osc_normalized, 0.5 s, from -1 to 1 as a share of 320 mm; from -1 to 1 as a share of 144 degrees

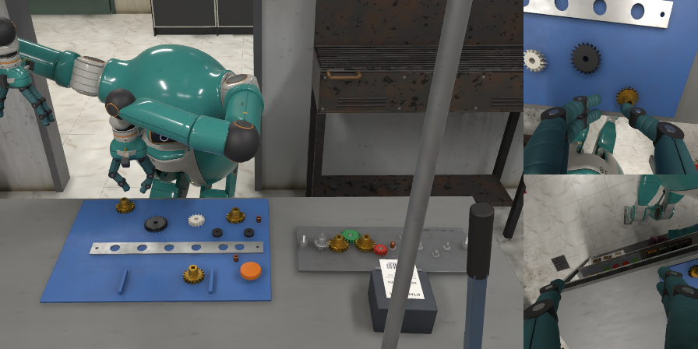R 301 -319 211, 0 0 -100, 0 100 0, 126, tips 0 -75 146, 12 74 147, -12 74 147. L 379 27 92, 0 1 -100, 30 -95 -1, 26, tips 0 22 145, 12 -21 147, -12 -21 146. Base. Camera 1402 625 902, -80 -20 -56, -24 97 0

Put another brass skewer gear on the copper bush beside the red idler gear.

[0.000, 0.000, 0.000, 0.000, 0.000, 0.000, -1.00, 0.000, 0.000, 0.000, 0.000, 0.000, 0.000, 0.000, 0.000, 0.000, -0.015, -0.104, -0.065, 0.000, 0.000, -0.007, 0.59, 0.000, 0.000, 0.000, 0.000, 0.000, 0.000, 0.000, 0.000, 0.000, 0.000, 0.000, 0.000]
